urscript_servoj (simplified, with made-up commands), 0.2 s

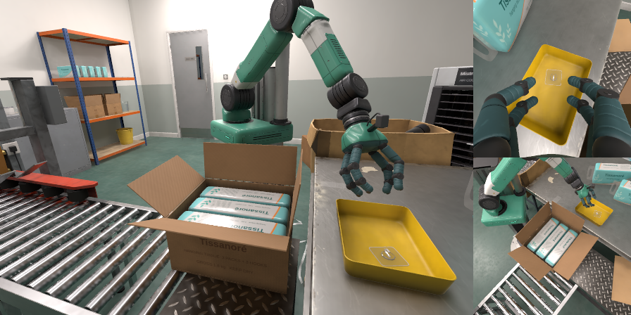R joints -98 44 100 90 -17 23, 48 648 891, 22 59 -78, 94 -34 0, 50, tips 18 -33 147, 18 33 147, -18 33 147, -18 -33 147. Torso joints 767. Camera 522 920 1124, -41 -85 -32, -89 45 -3
servoj([-1.7031, 0.7717, 1.7477, 1.5646, -0.2956, 0.3932])
rq_move(153)
set_thumb([0.018, -0.033, 0.147])
set_index([0.018, 0.033, 0.147])
set_middle([-0.018, 0.033, 0.147])
set_ring([-0.018, -0.033, 0.147])
set_torso([0.767])

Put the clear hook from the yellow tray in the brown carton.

servoj([-1.6989, 0.7849, 1.7328, 1.5655, -0.2930, 0.3892])
rq_move(168)
set_thumb([0.018, -0.026, 0.147])
set_index([0.018, 0.027, 0.147])
set_middle([-0.018, 0.027, 0.147])
set_ring([-0.018, -0.027, 0.147])
